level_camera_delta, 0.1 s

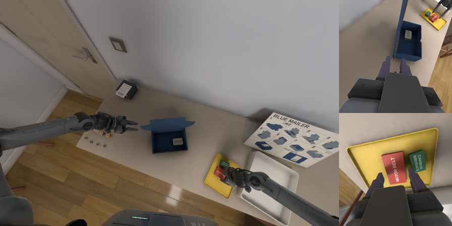R 368 924 -82, 0 100 0, 53 0 85, 70. L -213 764 204, 73 68 5, 10 -4 -99, 29. Base. Head 5 69. Camera 1841, 0 93 36, 100 0 0

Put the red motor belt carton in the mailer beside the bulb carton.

R500503500 L500500500 E501500
